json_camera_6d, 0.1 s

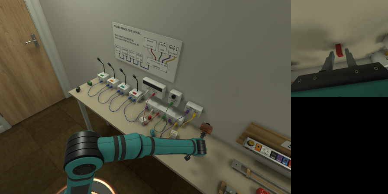R 338 338 938, 30 33 90, -81 -41 42, 34. Base. Camera 880, 5 -76 -65
{"arm": {"position": [0.338, 0.338, 0.938], "rotation": [-0.509, 0.848, -0.146, -0.809, -0.413, 0.419], "gripper": 0.034}, "base": [0.000, 0.000, 0.000]}

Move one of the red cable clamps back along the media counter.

{"arm": {"position": [0.338, 0.339, 0.938], "rotation": [-0.509, 0.848, -0.146, -0.809, -0.413, 0.419], "gripper": 0.000}, "base": [0.000, 0.000, 0.000]}
